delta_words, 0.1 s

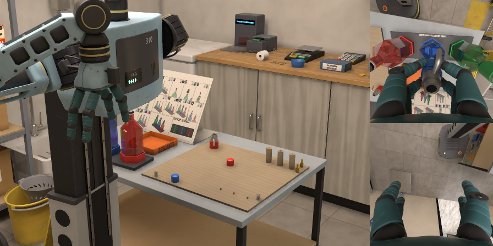R -177 354 1006, 0 100 0, 48 0 88, 112, tips 19 -66 131, 19 66 131, -19 66 131, -19 -66 131. L -323 620 1992, 0 100 -1, -86 0 52, 10, tips 20 12 129, 19 -14 130, -19 -12 129, -19 12 129. Base. Camera 839, 0 33 94, 100 1 0

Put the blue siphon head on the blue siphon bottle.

R right 0i500500500m500500500r500500500 L right 1 down 1 near 1 cw 27 close 10t495475486i505542466m506536474r505461469 B500500500
